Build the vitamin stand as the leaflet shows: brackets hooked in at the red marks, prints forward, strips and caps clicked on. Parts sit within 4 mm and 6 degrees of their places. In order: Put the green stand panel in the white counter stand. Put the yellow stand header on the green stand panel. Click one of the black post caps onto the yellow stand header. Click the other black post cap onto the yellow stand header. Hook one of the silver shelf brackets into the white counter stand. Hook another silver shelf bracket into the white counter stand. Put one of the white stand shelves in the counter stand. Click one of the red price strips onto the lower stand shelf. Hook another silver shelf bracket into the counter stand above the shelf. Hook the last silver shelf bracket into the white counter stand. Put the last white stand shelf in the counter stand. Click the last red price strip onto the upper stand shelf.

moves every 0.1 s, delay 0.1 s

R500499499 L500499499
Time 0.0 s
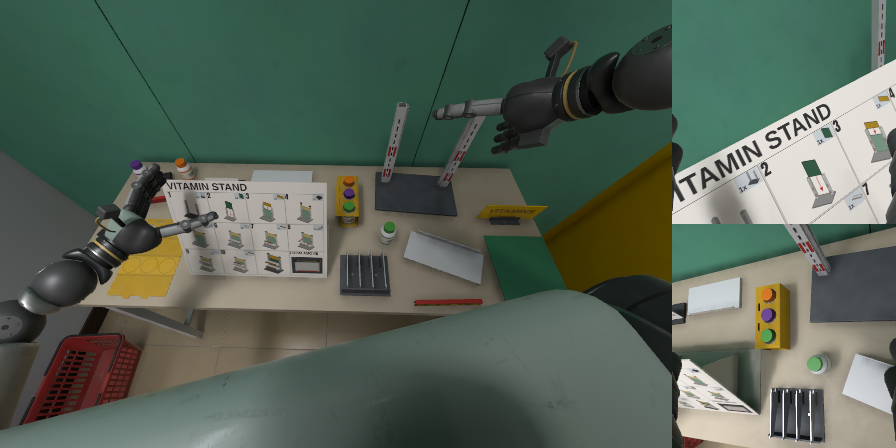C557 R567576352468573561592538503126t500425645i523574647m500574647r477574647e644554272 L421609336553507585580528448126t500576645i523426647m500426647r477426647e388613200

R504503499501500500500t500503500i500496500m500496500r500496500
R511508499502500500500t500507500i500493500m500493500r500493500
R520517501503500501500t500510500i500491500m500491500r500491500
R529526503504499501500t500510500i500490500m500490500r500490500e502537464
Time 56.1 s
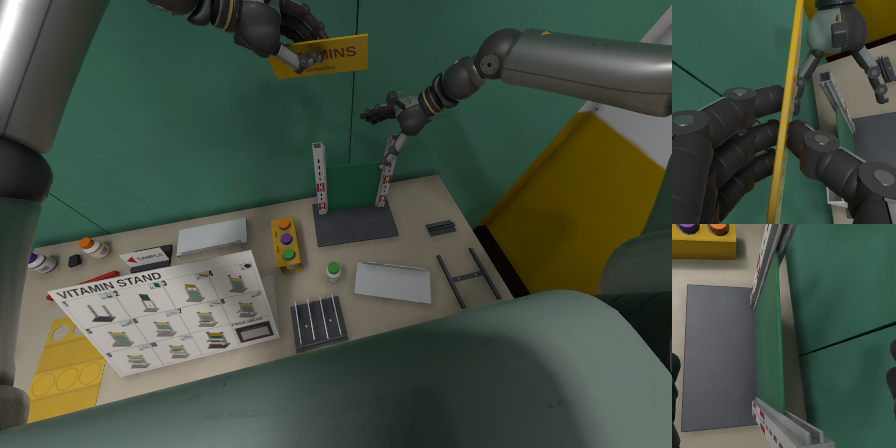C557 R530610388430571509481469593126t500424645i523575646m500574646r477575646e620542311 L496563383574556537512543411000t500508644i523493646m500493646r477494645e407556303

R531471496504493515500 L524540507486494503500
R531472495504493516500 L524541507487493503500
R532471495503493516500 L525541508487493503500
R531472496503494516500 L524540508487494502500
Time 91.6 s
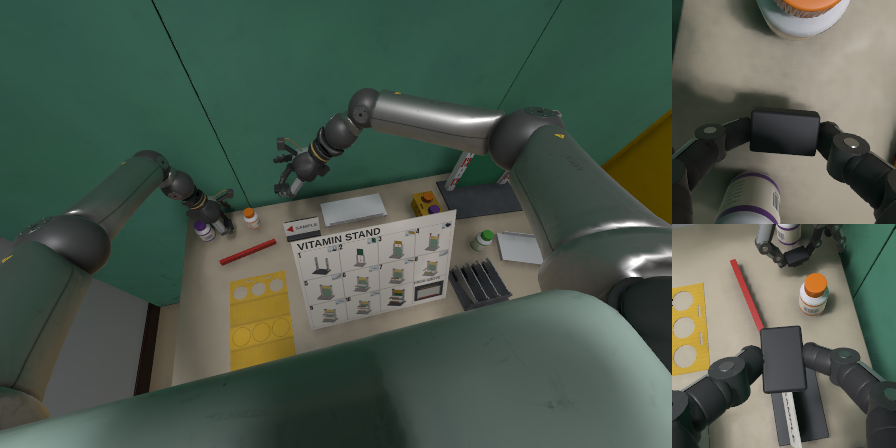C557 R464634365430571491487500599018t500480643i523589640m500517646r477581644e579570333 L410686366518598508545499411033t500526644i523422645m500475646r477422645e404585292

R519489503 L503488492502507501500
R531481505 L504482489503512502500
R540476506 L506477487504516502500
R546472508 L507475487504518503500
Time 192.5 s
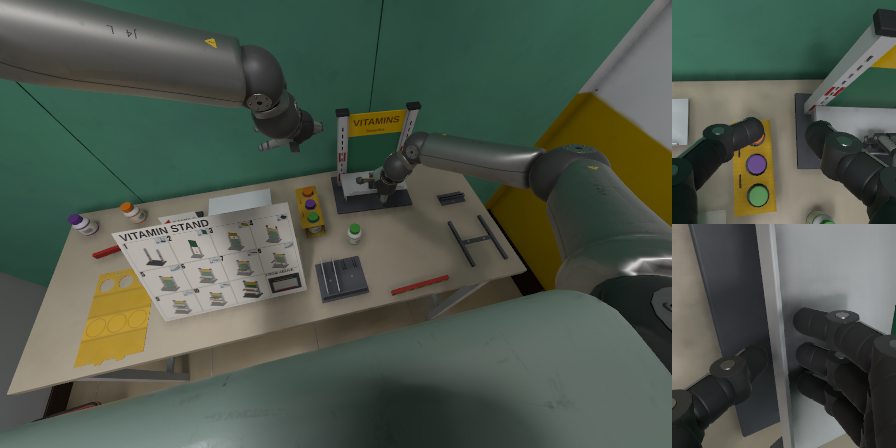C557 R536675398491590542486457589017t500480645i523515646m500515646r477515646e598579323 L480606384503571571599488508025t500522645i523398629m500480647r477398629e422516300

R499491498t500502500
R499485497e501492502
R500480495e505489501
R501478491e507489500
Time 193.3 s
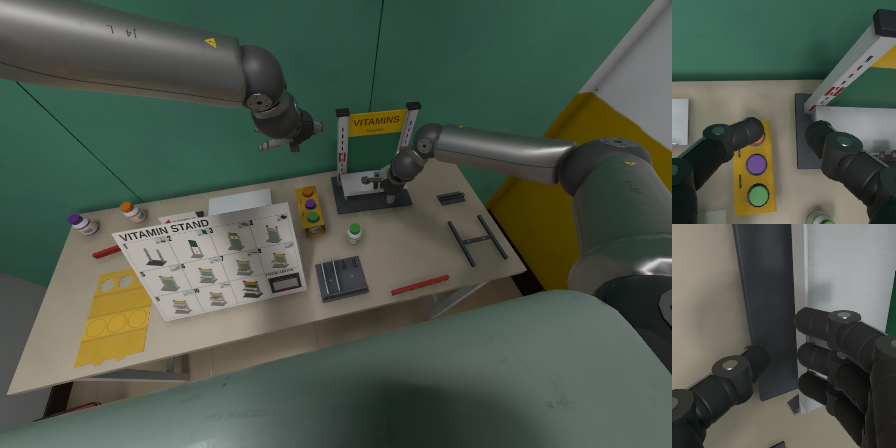C557 R540666387491591540484459590016t500482645i523516646m500516646r477515646e606574320 L480606384503571571599488508025t500522645i523398629m500480647r477398629e422516300

R517510451496498499500
R516511451495498499500e520497484
R516510451495498499500
R516509453496498498500
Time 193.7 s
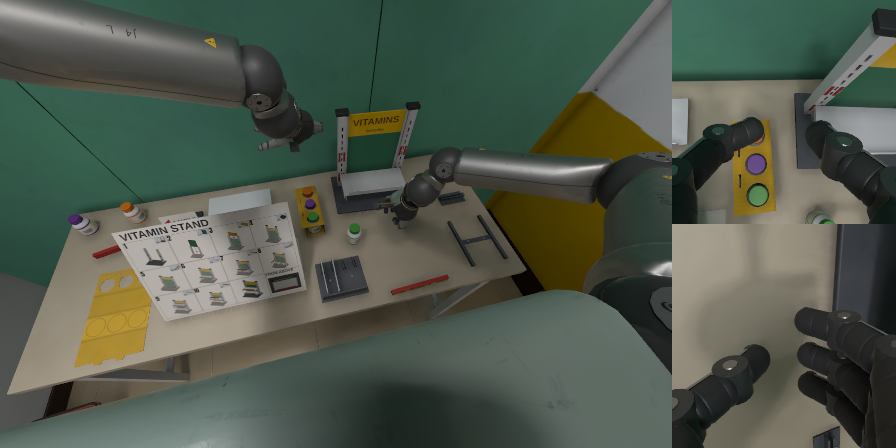C557 R548671366491594534481465592016t500482645i523516646m500516646r477515646e616573312 L480606384503571571599488508025t500522645i523398629m500480647r477398629e422516300

R517511450495498498500
R517511451495498499500
R517510453496498499500
R517510451496498498500
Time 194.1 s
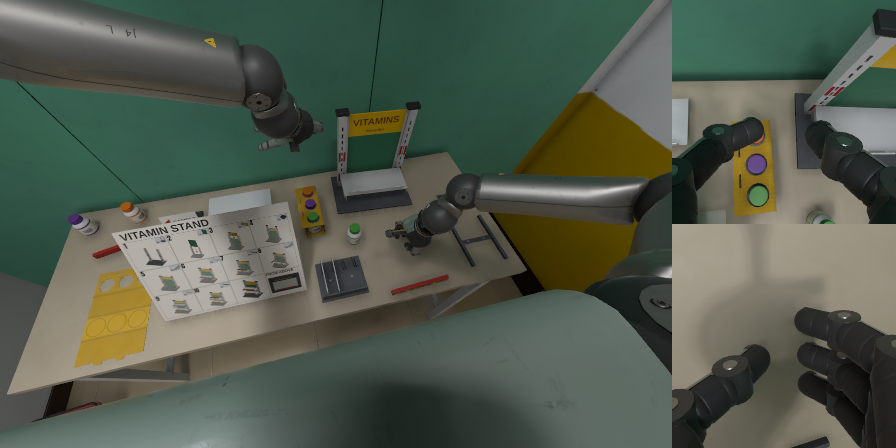C557 R557676342493596526477473593016t500482645i523516646m500516646r477515646e627572300 L480606384503571571599488508025t500522645i523398629m500480647r477398629e422516300

R517510452496498498500
R516510453495499499500e512494483
R515509457496499499500e509493486
R510506469497499499500e507496490
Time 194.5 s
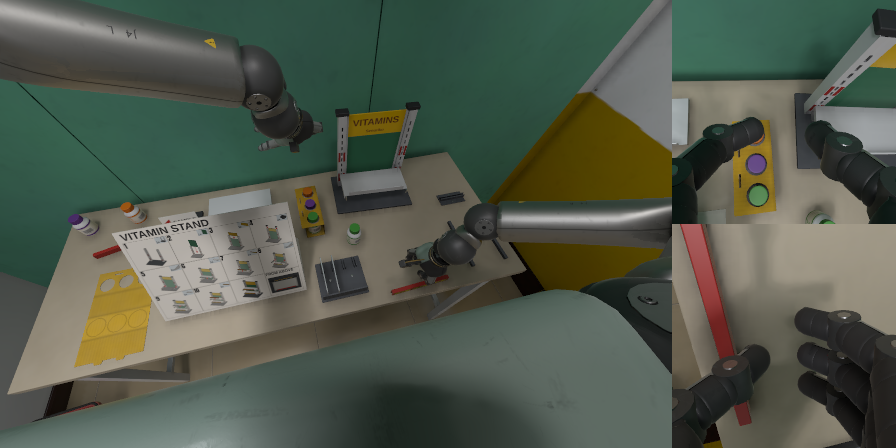C557 R563681324494598521475479594016t500482645i523516646m500516646r477515646e632571294 L480606384503571571599488508025t500522645i523398629m500480647r477398629e421516301

R506503482
R502501492
hold
hold
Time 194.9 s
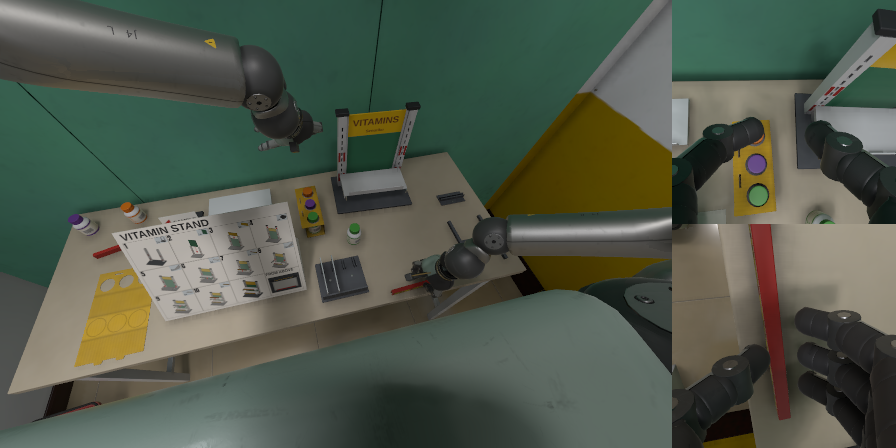C557 R566683318494598519474480594016t500482645i523516646m500516646r477515646e634570291 L480606385503571571599488508025t500522645i523398629m500480647r477398629e421516301

hold
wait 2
R500500499
hold
hold
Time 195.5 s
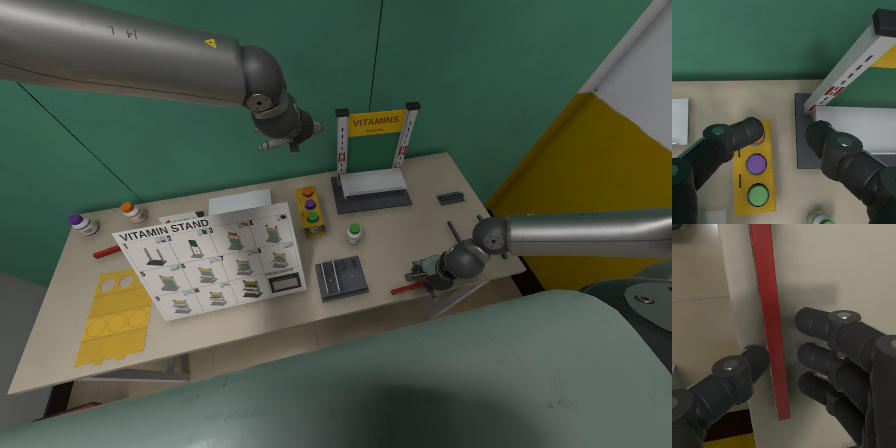C557 R566683318495598519474480595016t500482645i523516646m500516646r477515646e634570291 L480606384503571571599488508025t500522645i523398629m500480647r477398629e421516301

hold
R499503498500499500500t500497500i500503500m500503500r500504500
R499509498500498499500
R499516498i500503500
R499520498500499500500
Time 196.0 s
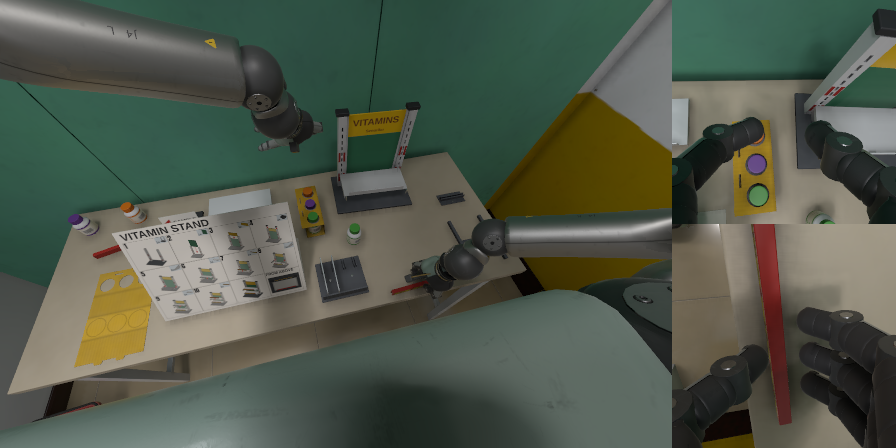C557 R566685318495598518472481594020t500480645i523517646m500518646r477518646e633571291 L480606384503571571599488508025t500522645i523398629m500480647r477398629e422516301

R500517499500499500500
R500511499
R499505499
hold
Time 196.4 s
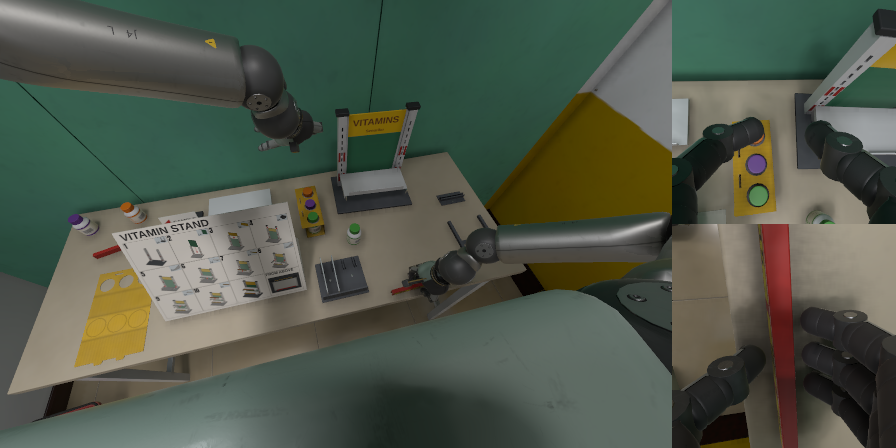C557 R566692318495598518471481594021t500480644i523519646m500519646r477519646e631574292 L480606384503571571599488508025t500522645i523398629m500480647r477398629e421516300

R499501499t500499501
hold
Ri500499500m500499500r500499500
Rt500502501i500496500m500496500r500496500
hold
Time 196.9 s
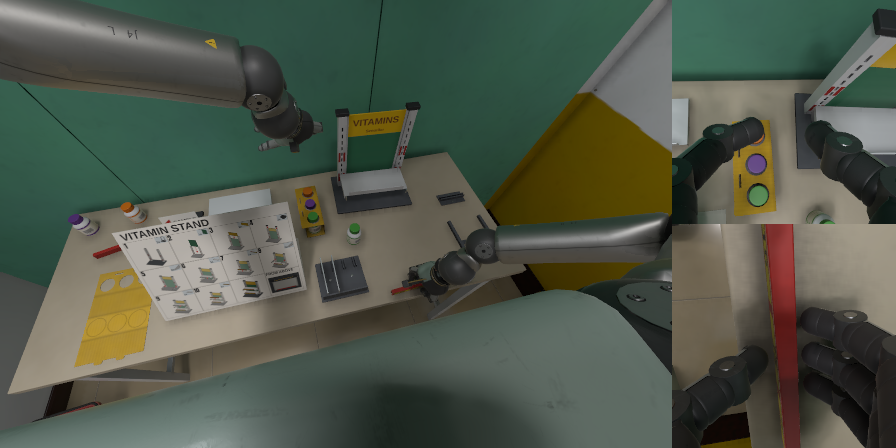C557 R566693318495598518471481594020t500481644i523519646m500518646r477519646e631575293 L480606385503571571599488508025t500522645i523398629m500480647r477398629e422516301

Rt500503501i500495500m500496500r500496500
Rt500503501i500495500m500496500r500496500
Rt500503500i500495500m500496500r500496500
Rt500504500i500495500m500496500r500496500
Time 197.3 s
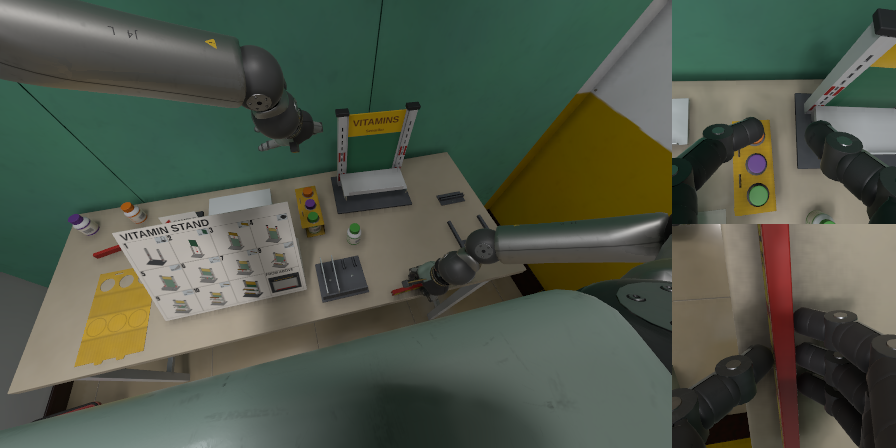C557 R566693318495598518471481594011t500485644i523513647m500514646r477514646e631575293 L480606385503571571599488508025t500522645i523398629m500480647r477398629e422516301

Rt500499500i500501500m500496500r500496500
Rt500505498i500497499m500497499r500498499
Rt500520491i500489495m500490496r500490496
Rt500532481i500481492m500483492r500484492
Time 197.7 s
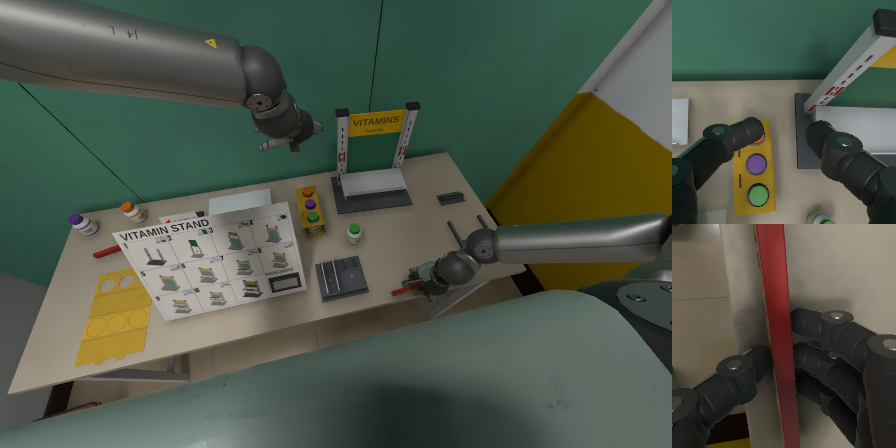C557 R566693318495598518471481594008t500485644i523512647m500511647r477512646e631575293 L480606385503571571599488508025t500522645i523398629m500480647r477398629e422516301

Rt500534477i500480490m500481490r500481491
R499499499i500479490m500480490r500480491
R499495499t500533478
R499489499
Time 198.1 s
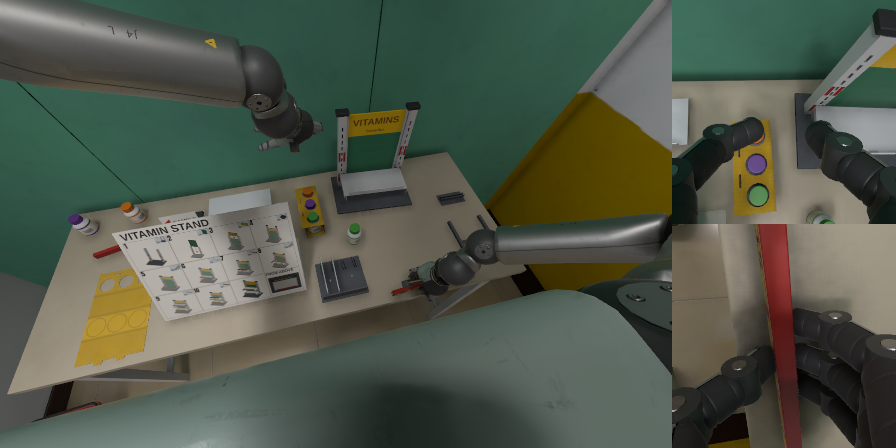C557 R566693318495598518471481594005t500488643i523511646m500511646r477511646e631575292 L480606384503571571599488508025t500522645i523398629m500480647r477398629e422516301

R499484499t500532479
R500481499
R499483498
R499487498
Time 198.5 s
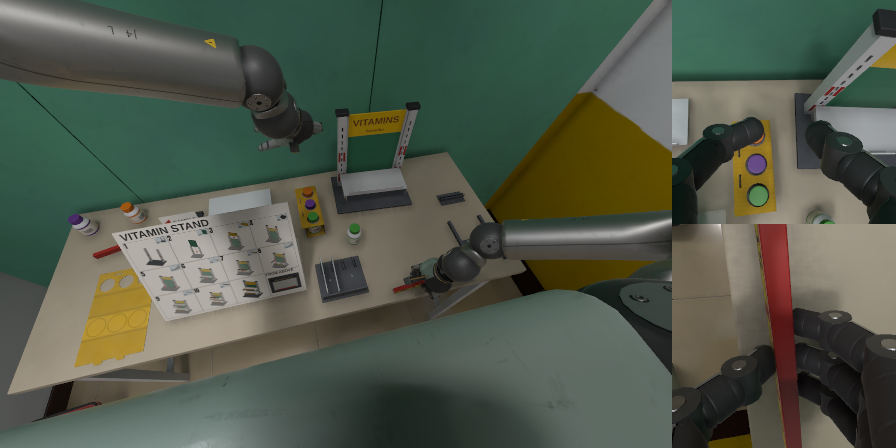C557 R566686318495598518471481594005t500488643i523511646m500511646r477511646e633572291 L480606384503571571599488508025t500522645i523398629m500480647r477398629e421516301

hold
R499497499
R499499499
hold
R499499500
